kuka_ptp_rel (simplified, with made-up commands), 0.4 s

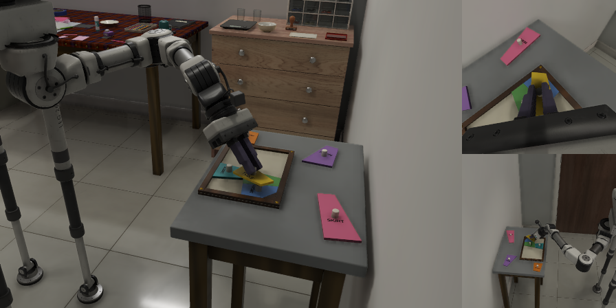R joints -70 95 85 121 108 54 -37, 791 -1 822, 65 -27 -71, -39 -92 0, 12. Torso joints 449. Base. Camera 987 -734 1262, -28 83 -48, 94 34 3

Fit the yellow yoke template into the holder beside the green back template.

PTP_REL {A1 -3.10, A2 -4.49, A3 -2.07, A4 -9.87, A5 -21.73, A6 -0.77, A7 37.05}
GRIP(0.0)
